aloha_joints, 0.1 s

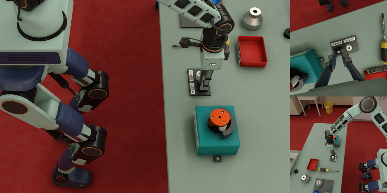R joints 38 51 36 98 -41 45 19, 535 -104 810, -1 -1 -100, 0 100 -1, 20. Torso joints 342. Base. Camera 337 -857 1891, 1 54 -84, 100 0 1
[0.655, 0.897, 0.633, 1.706, -0.719, 0.794, 0.327, 0.15, 0.342, 0.000, 0.000, 0.000]

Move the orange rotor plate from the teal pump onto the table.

[0.683, 0.839, 0.668, 1.704, -0.672, 0.850, 0.288, 0.15, 0.342, 0.000, 0.000, 0.000]
